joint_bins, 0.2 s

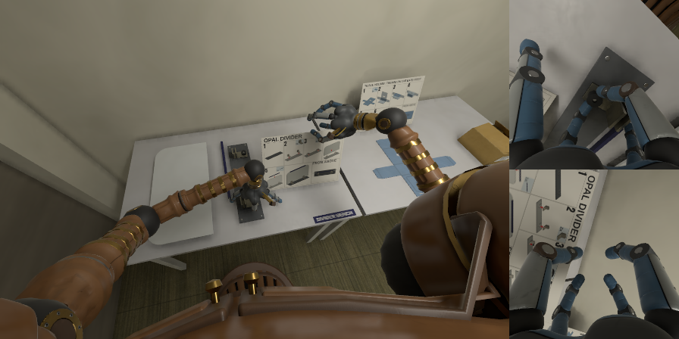R joints 98 53 -88 122 70 -56 31, 666 -401 351, 71 41 -57, 71 -41 58, 65, tips 0 -42 179, 42 0 178, 0 42 179, -42 0 179. L joints 22 40 -93 98 40 -94 64, 489 -91 39, 0 0 -100, -98 20 0, 23, tips 0 20 178, 127 0 172, -4 -22 178, -115 0 177. Torso joints 541. Base. Head -11 56. Camera 106 -17 922, 54 -10 -84, -19 -98 0

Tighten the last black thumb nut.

128 128 128 128 128 128 128 85 128 128 128 128 128 128 128 128 128 128 128 128 127 132 125 128 131 130 118 10 128 128 128 128 128 128 129 128 128 128 128 128 128 128 128 128 128 128
